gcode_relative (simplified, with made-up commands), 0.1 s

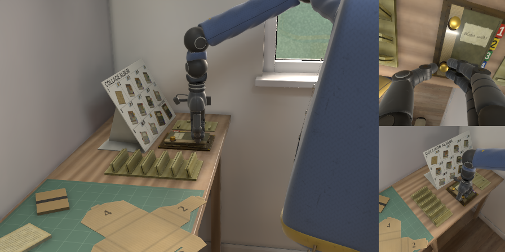R 710 -432 49, 1 -1 -100, 50 -86 1, 19, tips 0 -22 176, 15 21 178, -15 20 178. Base. Camera -86 861 654, 51 -79 -35, -85 -53 -2

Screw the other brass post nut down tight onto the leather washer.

G91 G1 X0.0 Y0.0 Z0.0 A0.0 B0.0 C0.0 S12.5
M100 (thumb) 0.0 1.2 0.0
M100 (index) 0.0 -1.1 0.0
M100 (middle) 0.0 -1.9 0.0
